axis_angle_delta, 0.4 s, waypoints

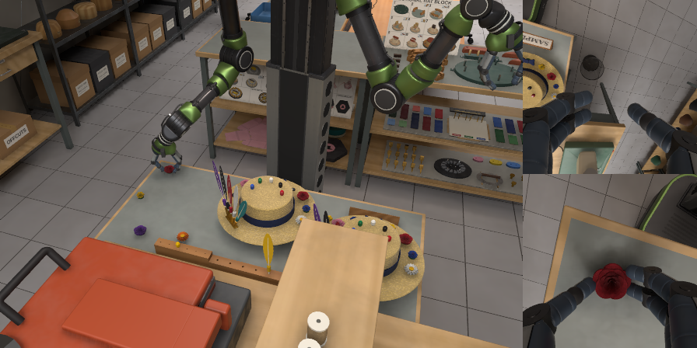R 335 -342 24, -10 -7 -99, -57 82 0, 32, tips 0 -24 145, 12 26 146, -12 25 146. L 85 691 548, 1 26 -97, -40 89 23, 40, tips 0 29 146, 12 -28 146, -12 -28 146. Base. Camera 1324 677 1086, -67 -40 -62, -51 86 -1

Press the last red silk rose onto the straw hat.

right position: 0.6 5.0 4.2; rotation: 0.10 -0.05 0.99 13.5; gripper: 1.7; thumb: 0.0 1.4 -0.5; index: 0.0 -1.3 -0.4; middle: 0.0 -1.3 -0.3
left position: 0.0 0.0 0.0; gripper: 3.9; thumb: 0.0 0.0 0.0; index: 0.0 0.0 0.0; middle: 0.0 0.0 0.0
base: 0.0 0.0 0.0
